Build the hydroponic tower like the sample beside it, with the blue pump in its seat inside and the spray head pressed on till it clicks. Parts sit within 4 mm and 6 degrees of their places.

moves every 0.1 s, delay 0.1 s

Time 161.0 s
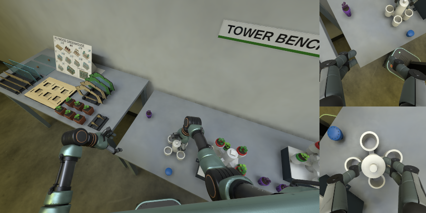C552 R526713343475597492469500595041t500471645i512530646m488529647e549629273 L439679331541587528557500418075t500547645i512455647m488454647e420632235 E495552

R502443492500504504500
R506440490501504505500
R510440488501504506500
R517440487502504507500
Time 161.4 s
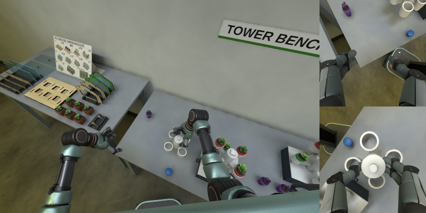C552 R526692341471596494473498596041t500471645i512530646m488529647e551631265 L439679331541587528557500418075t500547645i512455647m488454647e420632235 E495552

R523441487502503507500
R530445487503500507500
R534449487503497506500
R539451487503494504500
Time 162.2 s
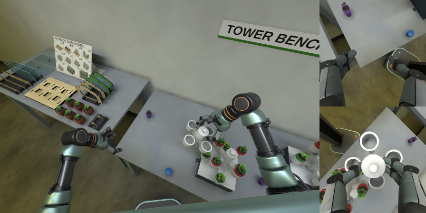C552 R551647331459591498466487593041t500471645i512529646m488529647e596622260 L439679332541587528557500418075t500547645i512455647m488454647e419632235 E495552

R550466481500475494500
R550473478499473492500
R549481475499471490500
R541500474498474490500
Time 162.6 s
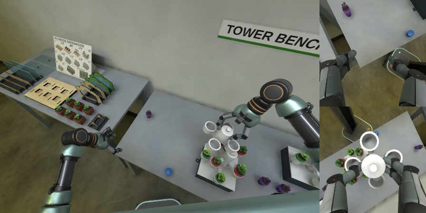C552 R572633323469594488437489577041t500471645i512530646m488529647e621598260 L439678332541587528557500418075t500547645i512455647m488454647e419632235 E495552

R531518476498479491500
R518527483499487494500
R508525491
R501517497
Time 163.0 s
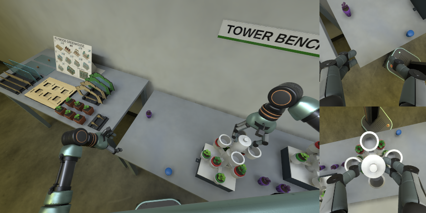C552 R585637315485597479417499555041t500471645i512529646m488529647e629585256 L439679332541587528557500418075t500547645i512455647m488454647e419632236 E495552

R499509498500500500500
hold
hold
hold
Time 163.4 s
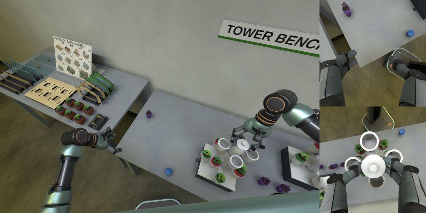C552 R586644314486597478415500553041t500471645i512530646m488529647e627590254 L439679332541587528557500418075t500547645i512455647m488454647e419632235 E495552

hold
hold
R499498499
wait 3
R499500498
R498502498
R498503498
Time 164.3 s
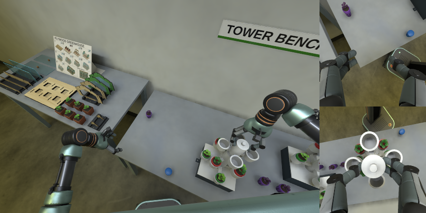C552 R586644314486597478415500553041t500471645i512530646m488529647e627590254 L439679332541587528557500418075t500547645i512455647m488454647e419632236 E495552

R498504498
R499504498
R500504498
R500503499
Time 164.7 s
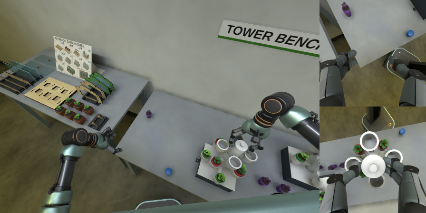C552 R585646313486597478415500553041t500471645i512530646m488529647e626593253 L439679332541587528557500418075t500547645i512455647m488454647e419632236 E495552

R499503499
R499503499
R499503498
R499503498
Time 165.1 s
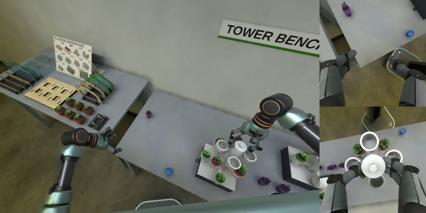C552 R586648313486597478415500553041t500471645i512530646m488529647e625595253 L439679332541587528557500418075t500547645i512455647m488454647e419632235 E495552

R499503499
R500502499
hold
R500501498
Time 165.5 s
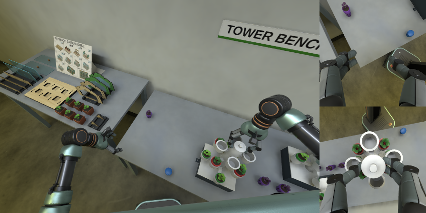C552 R586649314486597479415500553041t500471645i512529646m488529646e624596253 L439679332541587528557500418075t500547645i512455647m488454647e419632236 E495552

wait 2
Rt500514496i500489497m500489497
R500499498t500501500i500499500m500499500
R500494498t500498500i500501500m500501500
R500486499t500497500i500503500m500502500
R501474501500501501500t500497500i500504500m500504500
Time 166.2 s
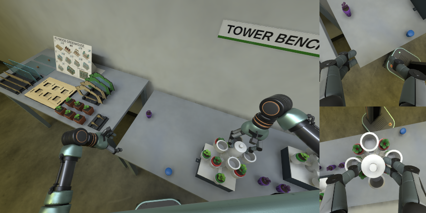C552 R586648313486597478415500553046t500468645i512531647m488530647e624595253 L439679332541587528557500418075t500547645i512455647m488454647e419632236 E495552

R505466503499504502500t500493500i500508500m500508500
R516470511494512504500t500487500i500513500m500514500
R527480518490521508500t500488500i500511500
R532500520489528510500m500508500
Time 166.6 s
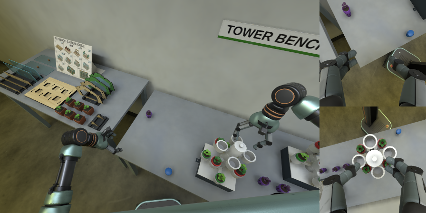C552 R590637317480595475422500563064t500460645i512540647m488540647e631582257 L439678332541587528557500418075t500547645i512455647m488454647e420632236 E495552

R533518516491531510500
R531531510492533509500
R530534505494533507500
R529537501495533505500
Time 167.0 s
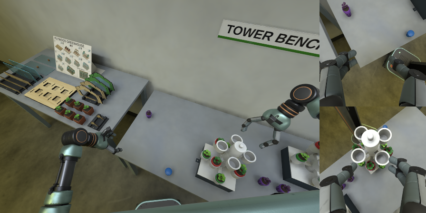C552 R601643323458588476451500587074t500454645i512545646m488545647e630584257 L439679331541587528557500418075t500547645i512455647m488454647e419632235 E495552

R530538498496534504500
R529537495497534503500
R530536493497535501500
R530536490497535500500
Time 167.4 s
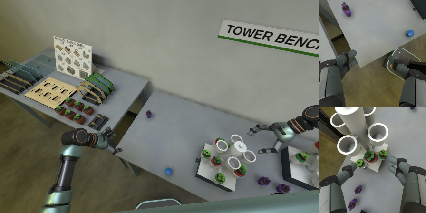C552 R615661323444583498504505600074t500454645i512545646m488545647e630584253 L439679332541587528557500418075t500547645i512455647m488454647e419632235 E495552

R529534488497534499500
R529533485497534498500
R529531484497534497500
R529529482497535497500
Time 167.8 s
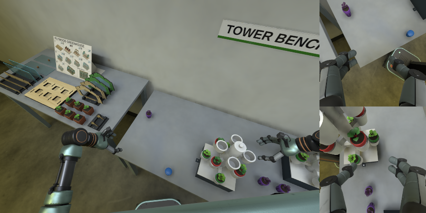C552 R627675319449584520551510586074t500454645i512545646m488545647e631582246 L439679332541587528557500418075t500547645i512455647m488454647e419632236 E495552

R529528480496535496500
R528526479496534496500
R527525478496534495500
R528523476495534495500
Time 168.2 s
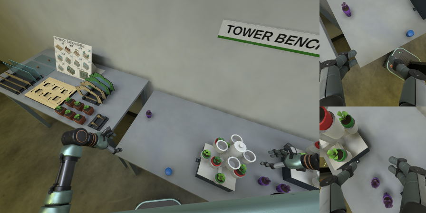C552 R640687311468587536586510551074t500454645i512545646m488545647e631580240 L439679332541587528557500418075t500547645i512455647m488454647e419632236 E495552

R528523474495534495500
R528521474495534496500
R528519473495534496500
R528517472495534496500
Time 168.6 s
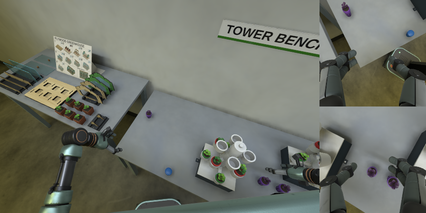C552 R653697301492592539600507504074t500454645i512545646m488545647e630582235 L439679332541587528557500418075t500547645i512455647m488454647e419632236 E495552

R527516472496533496500
R526514472497531497500
R525513473497528498500
R521513477498523499500
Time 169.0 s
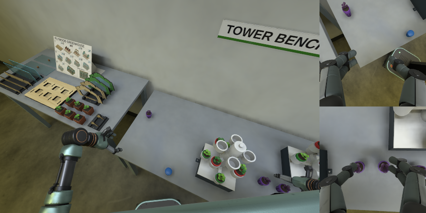C552 R664704290513593533592501460074t500454645i512545646m488545647e628586230 L439678332541587528557500418075t500547645i512455647m488454647e419632236 E495552

R516512482498518499500
R509509488499511500500
R503505495499505500500
R500502499
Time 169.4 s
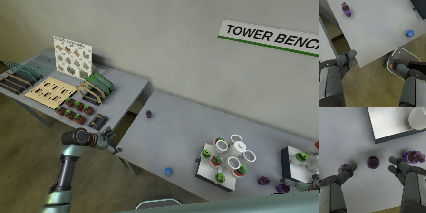C552 R670709283520594527580500441074t500454645i512545646m488545647e624592229 L439678332541587528557500418075t500547645i512455647m488454647e419632236 E495552

hold
hold
hold
R499506499501500500500t500505500i500495500m500495500
R499514499
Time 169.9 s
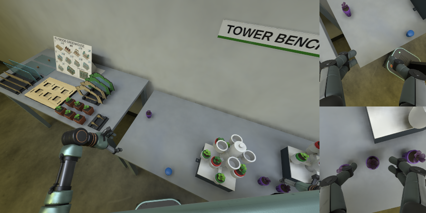C552 R671709283520594527580500440074t500454645i512545646m488545647e624593230 L439679332541587528557500418075t500547645i512455647m488454647e419632236 E495552

R499522499t500505500i500495500
R499526499t500505500i500495500m500495500
R498525499t500505500i500495500m500495500
R498518499t500505500i500495500m500495500
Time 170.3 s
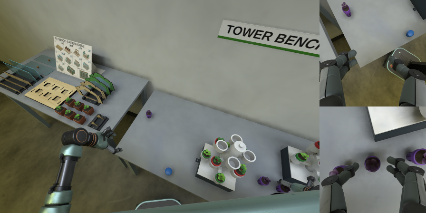C552 R671718283520594528580500440064t500459645i512540646m488540647e618603233 L439678332541587528557500418075t500547645i512455647m488454647e419632236 E495552

R499510499t500505500i500495500m500495500
R500504499t500505500i500495500m500495500
Rt500505500i500495500m500495500
Rt500505500i500495500m500495500
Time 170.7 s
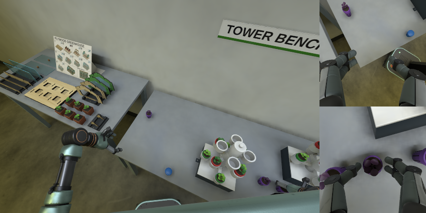C552 R670723283520594527580500440052t500465645i512534647m488535647e614609238 L439679332541587528557500418075t500547645i512455647m488454647e419632236 E495552

R499499499t500505500i500495500m500495500
Rt500505500i500495500m500495500
Rt500505500i500495500m500495500
Rt500499500i500499500m500498500
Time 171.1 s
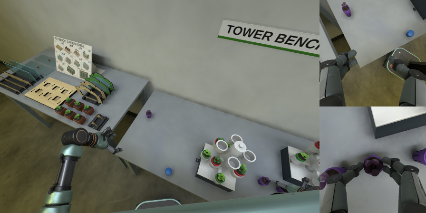C552 R670723283520594527580500440042t500471645i512529647m488529647e613609238 L439679332541587528557500418075t500547645i512455647m488454647e419632236 E495552

Rt500503499i500498499m500497499
Rt500507498i500495498m500495498
R500497499t500510497i500494498m500494498
R500493500i500494499
